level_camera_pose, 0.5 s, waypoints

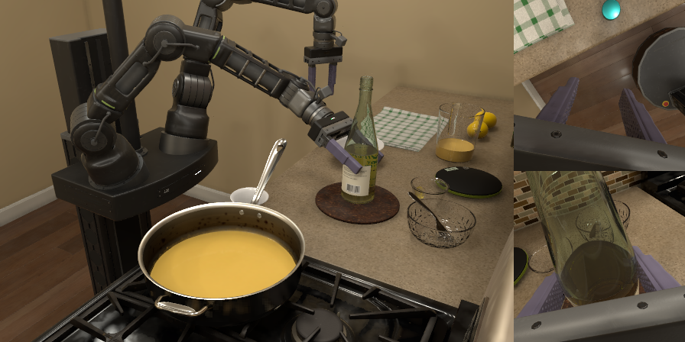R 249 457 988, 62 45 -65, -72 0 -69, 77. L 201 429 1465, 0 100 0, -95 0 -33, 55. Camera 1483, -1 44 90, 100 2 0
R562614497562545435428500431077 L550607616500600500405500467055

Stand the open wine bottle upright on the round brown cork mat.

R562614497562545435428500431066
